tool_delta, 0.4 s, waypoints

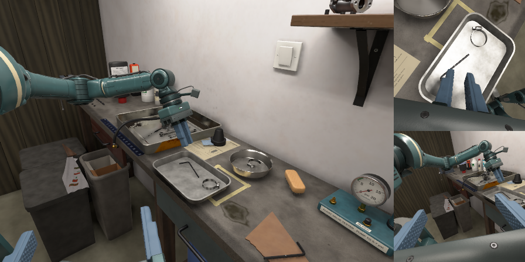R -111 210 182, -30 7 95, 95 -2 30, 110. L -23 338 649, 37 88 -30, -50 -9 -86, 18. Camera 445, 1 42 91, 100 -3 0

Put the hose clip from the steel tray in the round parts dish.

R500500500 L560513503518507488500
